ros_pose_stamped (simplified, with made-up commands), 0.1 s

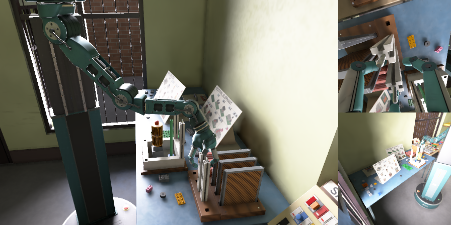R 465 402 949, 0 0 -100, -90 -43 1, 43, tips 0 -30 152, 26 15 152, -26 15 152. Base. Camera 1077 -81 1565, -79 42 -44, 47 88 -1
pose: {position: {x: 0.4653, y: 0.4015, z: 0.9493}, orientation: {x: 0.846, y: -0.533, z: -0.001, w: 0.003}}
gripper: {position: 0.0431}
thumb: {thumb_x: 0.0000, thumb_y: -0.0299, thumb_z: 0.1521}
index: {index_x: 0.0259, index_y: 0.0149, index_z: 0.1522}
middle: {middle_x: -0.0258, middle_y: 0.0149, middle_z: 0.1523}
base: {forward: 0.0000, left: 0.0000, turn_left: 0.000}

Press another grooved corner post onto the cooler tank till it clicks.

pose: {position: {x: 0.4653, y: 0.4018, z: 0.9308}, orientation: {x: 0.846, y: -0.533, z: -0.001, w: 0.001}}
gripper: {position: 0.0429}
thumb: {thumb_x: 0.0000, thumb_y: -0.0298, thumb_z: 0.1521}
index: {index_x: 0.0253, index_y: 0.0147, index_z: 0.1526}
middle: {middle_x: -0.0254, middle_y: 0.0150, middle_z: 0.1526}
